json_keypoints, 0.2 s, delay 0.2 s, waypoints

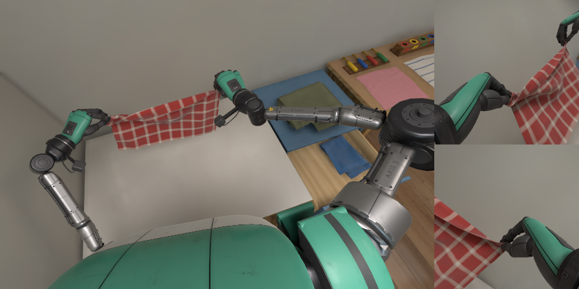R 583 -188 1191, 69 12 -72, 70 13 70, 0, tips 15 43 124, 22 50 126, 8 51 125, -13 47 122, -28 49 109. L 580 208 1192, 55 -45 -71, -54 46 -71, 0, tips 15 -47 124, 22 -52 126, 5 -49 126, -12 -47 122, -28 -49 109. Base. Camera 45 -62 1714, 51 -8 -86, -30 -95 -9
{"right": {"points": [500.2, -203.0, 1277.0, 575.7, -189.6, 1184.2, 589.8, -186.9, 1198.2], "thumb": [14.7, 43.5, 124.3], "index": [22.2, 50.0, 125.6], "middle": [7.9, 51.3, 125.3], "ring": [-12.9, 46.9, 121.7], "little": [-27.9, 48.6, 109.4]}, "left": {"points": [515.0, 262.0, 1276.8, 575.1, 212.8, 1184.7, 585.9, 203.7, 1198.9], "thumb": [14.5, -47.2, 124.3], "index": [21.9, -52.2, 126.2], "middle": [4.6, -48.7, 126.1], "ring": [-12.5, -47.3, 121.5], "little": [-27.9, -49.2, 109.2]}, "base": [0.0, 0.0, 0.000]}

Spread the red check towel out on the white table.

{"right": {"points": [498.5, -202.3, 1275.7, 574.8, -189.7, 1183.4, 589.0, -187.2, 1197.7], "thumb": [20.8, 83.5, 99.9], "index": [18.3, 24.9, 112.1], "middle": [4.6, 38.3, 118.2], "ring": [-12.9, 46.8, 121.7]}, "left": {"points": [513.8, 262.4, 1276.3, 574.0, 212.8, 1184.6, 584.8, 203.7, 1198.8], "thumb": [21.5, -88.4, 99.9], "index": [18.3, -25.9, 113.1], "middle": [5.1, -34.6, 118.2], "ring": [-12.5, -47.2, 121.5]}, "base": [-0.5, -0.5, 0.000]}
